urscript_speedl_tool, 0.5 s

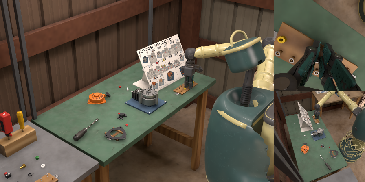R 355 1253 2235, 0 100 0, -41 0 -91, 10. Base. Camera 1279, 0 50 86, 100 0 0

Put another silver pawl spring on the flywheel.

speedl(in_tool([-0.001, -0.001, -0.036, 0.00, 0.00, 0.00]), a=5)
rq_move(255)
set_base([0.000, 0.000, 0.000])
